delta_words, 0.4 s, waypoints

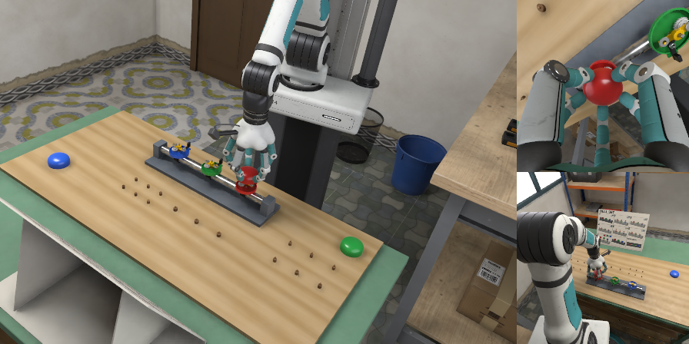R 57 688 954, 0 100 0, 56 0 83, 48, tips 0 -32 146, 30 -10 146, 19 26 146, -19 26 146, -31 -11 146. Base. Camera 812, 7 58 81, 99 -12 0

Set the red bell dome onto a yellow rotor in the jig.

R left 1 down 15 close 14t500511496i483506492m490485492r511486492l516505493 B500500500
